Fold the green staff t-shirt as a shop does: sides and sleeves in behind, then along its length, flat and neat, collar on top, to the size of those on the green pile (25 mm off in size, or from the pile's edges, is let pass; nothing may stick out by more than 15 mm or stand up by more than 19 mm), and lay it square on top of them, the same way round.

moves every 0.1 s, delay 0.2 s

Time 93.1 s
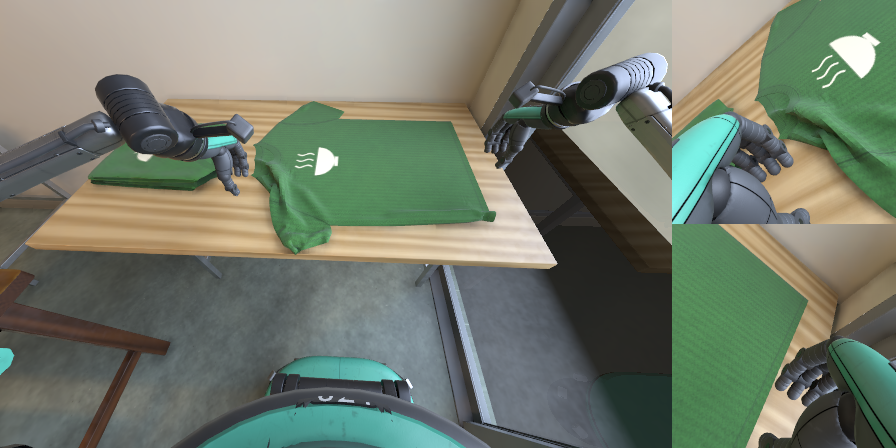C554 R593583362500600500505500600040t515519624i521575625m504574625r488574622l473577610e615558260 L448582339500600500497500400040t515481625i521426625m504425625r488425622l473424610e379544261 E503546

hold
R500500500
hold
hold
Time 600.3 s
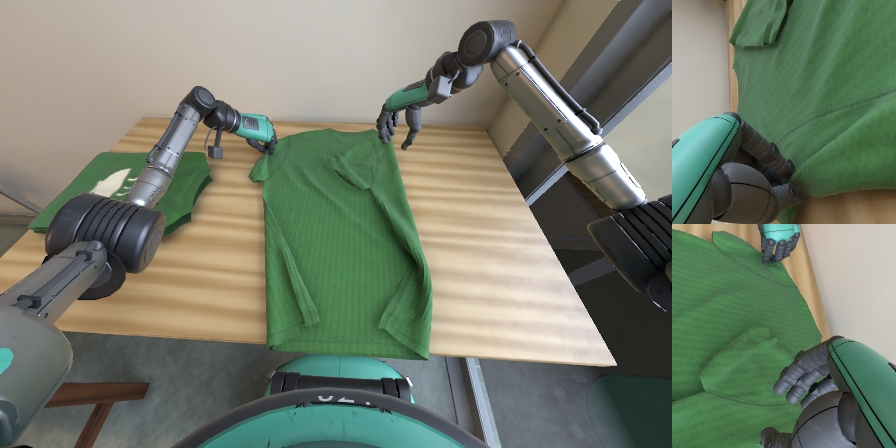C555 R537577364505600503422502563031t515524624i521570625m504570625r487570622l472573609e596556282 L448608397493590543401500484000t517460625i522447627m504454625r487453622l472451609e424565293 E503546

R528497492498508503500
R525498493499507502500
R521500495499506501500
R512500497
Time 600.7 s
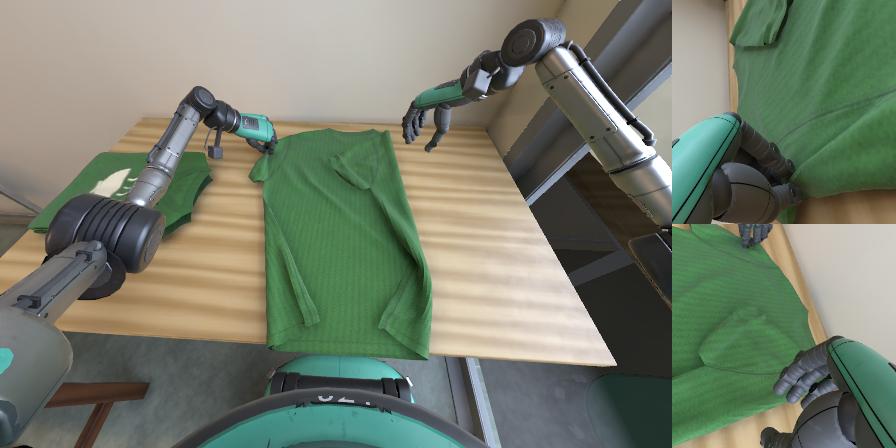C555 R549576361501600501431500572031t515524624i521570625m504570625r487570622l472573609e603557275 L448608397493590543401500484000t517460625i522447627m504454625r487453622l472451609e424565293 E503546

R504500499
hold
hold
L501499499500500499500
L501494499
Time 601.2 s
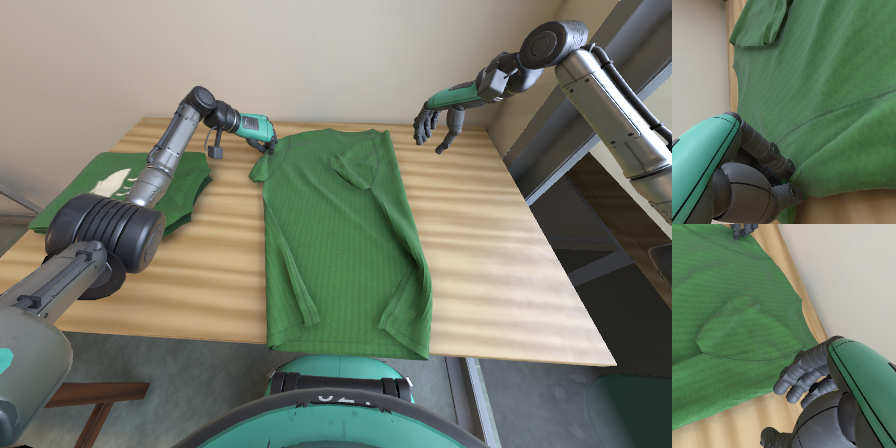C555 R552576360500600500433500574031t515524624i521570625m504570625r487570622l472573609e605557274 L448608397493590543401500484000t517460625i522447627m504454625r487453622l472451609e424565293 E503546

L501490500500500498500
L502487500500500498500
L503485499500500497500
L504484499
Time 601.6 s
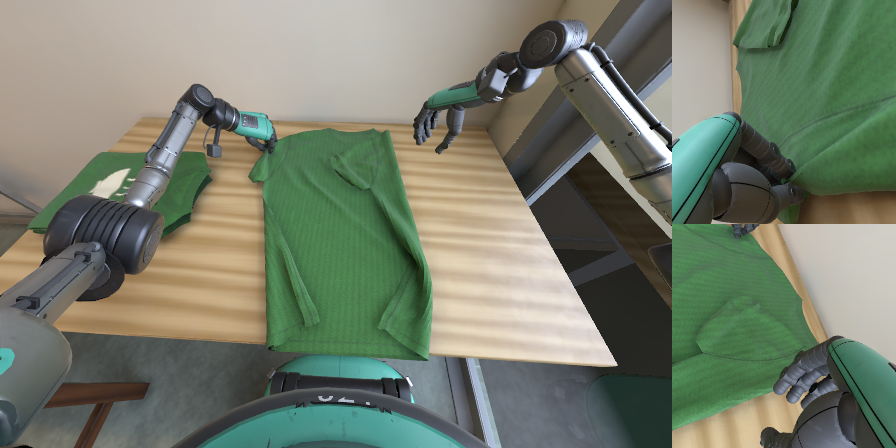C555 R552576360501600500432500574031t515524624i521570625m504570625r487570622l472573609e605556273 L448605396495590543401502484000t517460625i522446627m504454625r487453622l472451609e423565292 E503546

L504484500500500498500
L506484500
L507483499
L510483499
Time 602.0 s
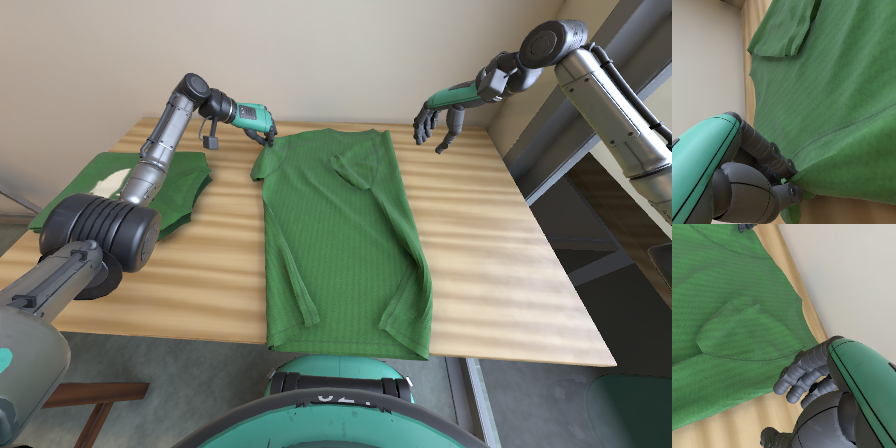C555 R552576360501600500432500574031t515524624i521570625m504570625r487570622l472573609e605557273 L450599396498590543401505484000t517460625i522446627m504454625r487453622l472451609e423564292 E503546

L512482499501501500500
L515483498
L516483498500501500500
L518484499
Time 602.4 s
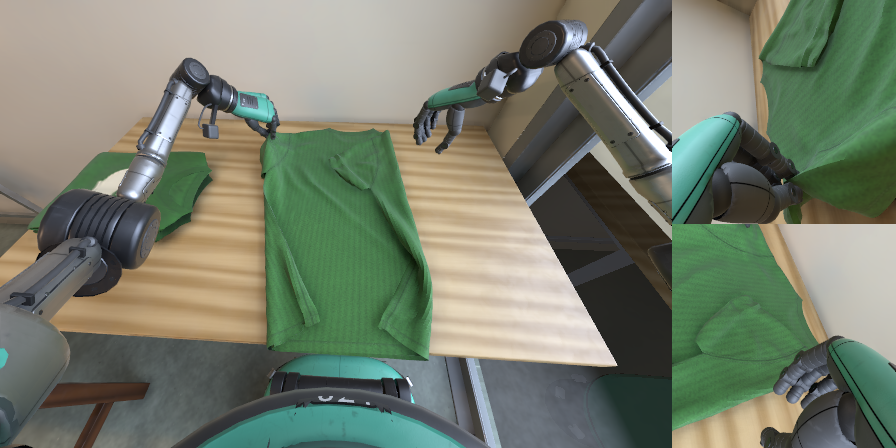C555 R552576360501600500432500574031t515524624i521570625m504570625r487570622l472573609e605557273 L454592396498590544401505485000t517460625i522446627m504454625r487453622l472451609e423563293 E503546

L519485500500501500500
L520487499
L521489498500501501500
L523489498500502502500
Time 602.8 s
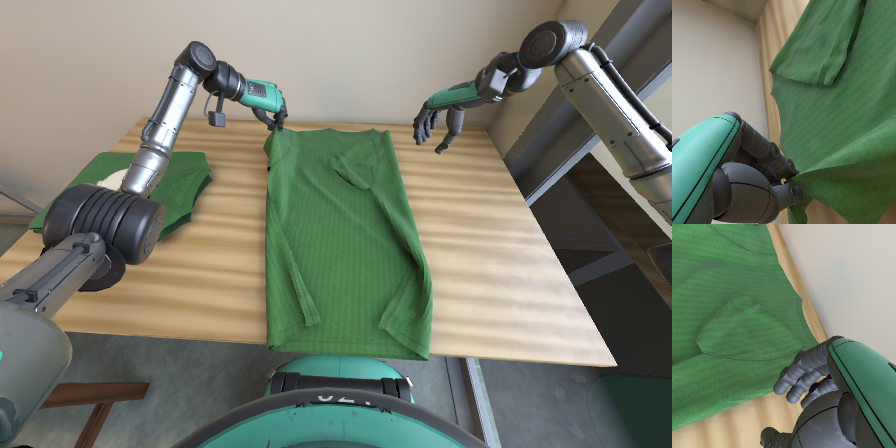C555 R552576360501600500432500574031t515524624i521570625m504570625r487570622l472573609e605557273 L462586396498590544401505486000t517460625i522446627m504454625r487453622l472451609e426562295 E503546

L524490499500502502500
L524491499501502502500
L525494499501501503500
L524496499501501503500
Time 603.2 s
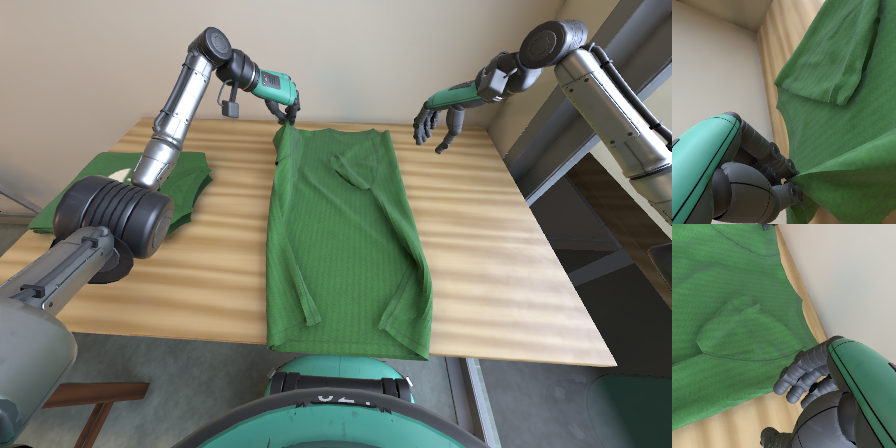C555 R552576360501600500432500574031t515524624i521570625m504570625r487570622l472573609e605557273 L471582395497590544401503488000t517460625i522446627m504454625r487453622l472451609e430560297 E503546

L524500499500502503500
L523503499500502503500
L524505498501502503500
L523507498501502503500
